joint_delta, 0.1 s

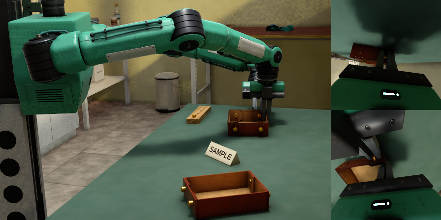R joints 101 1 -127 52 -57 70 140, 743 -23 25, -1 0 -100, 99 -15 -1, 2. L joints 82 22 -94 60 -47 61 104, 725 21 28, -11 -73 -68, 99 -14 0, 11. Torso joints 570. Base. Camera 419 -1655 503, -1 97 -26, 100 0 -4

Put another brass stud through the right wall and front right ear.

R500499500500500499501498 L500498500499500500500529 B500500500
